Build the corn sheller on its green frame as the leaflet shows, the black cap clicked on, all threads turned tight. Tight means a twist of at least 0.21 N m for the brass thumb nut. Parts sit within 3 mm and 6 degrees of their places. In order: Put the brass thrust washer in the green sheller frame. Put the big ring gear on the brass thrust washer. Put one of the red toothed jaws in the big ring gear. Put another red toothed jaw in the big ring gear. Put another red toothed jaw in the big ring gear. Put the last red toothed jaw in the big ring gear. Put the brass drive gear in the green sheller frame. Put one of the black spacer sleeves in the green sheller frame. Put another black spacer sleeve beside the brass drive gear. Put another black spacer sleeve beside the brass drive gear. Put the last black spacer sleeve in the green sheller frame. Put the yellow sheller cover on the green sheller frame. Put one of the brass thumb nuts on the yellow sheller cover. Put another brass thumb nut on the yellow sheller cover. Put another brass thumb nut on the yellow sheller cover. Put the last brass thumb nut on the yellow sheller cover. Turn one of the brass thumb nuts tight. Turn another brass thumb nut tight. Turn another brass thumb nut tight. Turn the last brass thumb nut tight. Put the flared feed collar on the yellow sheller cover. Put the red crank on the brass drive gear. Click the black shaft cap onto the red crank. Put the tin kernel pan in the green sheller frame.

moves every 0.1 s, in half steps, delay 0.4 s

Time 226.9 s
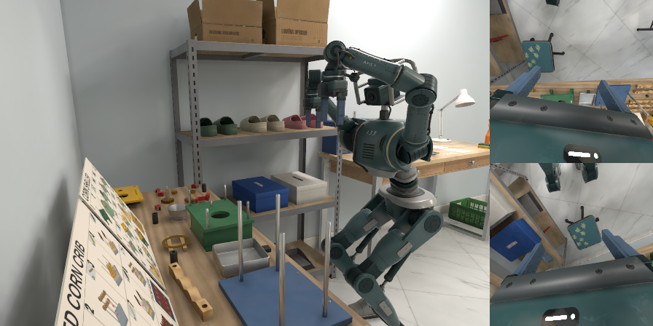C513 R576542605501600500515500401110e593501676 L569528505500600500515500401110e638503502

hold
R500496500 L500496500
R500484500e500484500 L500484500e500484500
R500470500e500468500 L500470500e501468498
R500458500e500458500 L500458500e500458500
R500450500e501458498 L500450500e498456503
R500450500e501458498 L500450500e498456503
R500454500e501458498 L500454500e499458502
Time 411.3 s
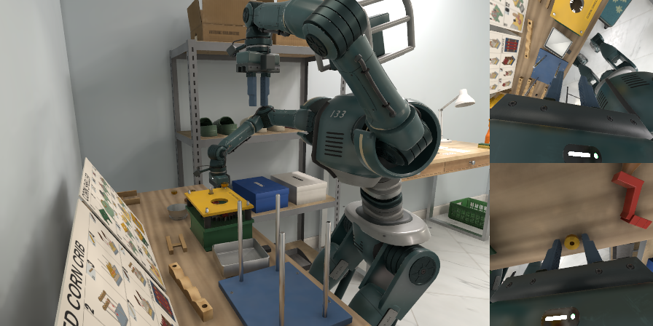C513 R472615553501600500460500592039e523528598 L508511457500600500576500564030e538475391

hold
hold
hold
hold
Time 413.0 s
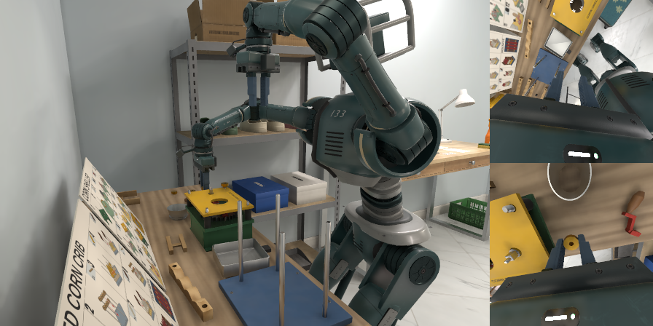C513 R460590528500600500460500592026e509519585 L508511457500600500576500564030e538475391

R479490453e478488454
R488508477
R495516492
hold
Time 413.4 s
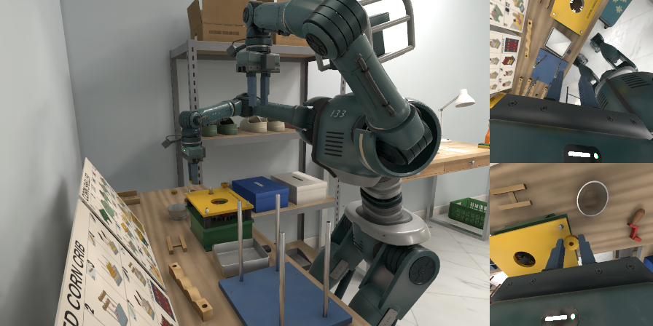C513 R452578512501600500459500591026e500514572 L508511457500600500576500564030e538475391

R502504501
hold
hold
hold
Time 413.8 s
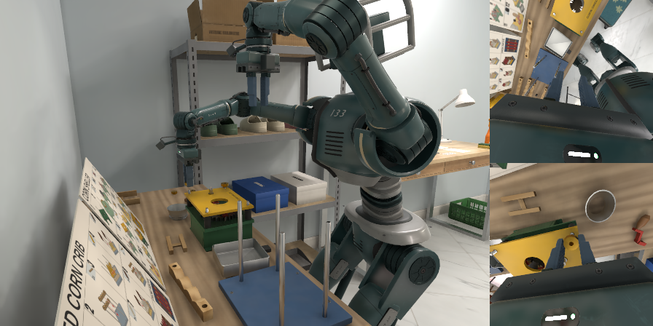C513 R450580508501600500459500591026e497514565 L508511457500600500576500564030e538475391

R499504502
R498508503
R498512503
R500512500
R500514500
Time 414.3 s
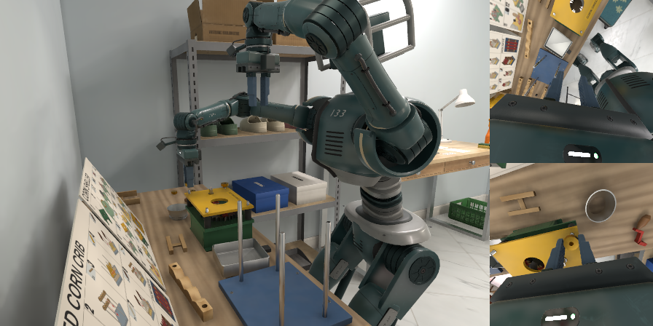C513 R450580508500600500459500591026e497514565 L508511457500600500576500564030e538475391

R500514500
R500510500
hold
hold
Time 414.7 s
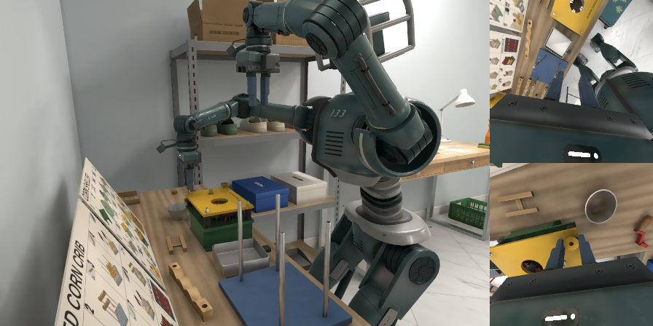C513 R450583508500600500459500591026e497515565 L508511457500600500576500564030e538475391

hold
R500502500 L504514481
R500504500500500500510 L507528460
L510538443
L512542437
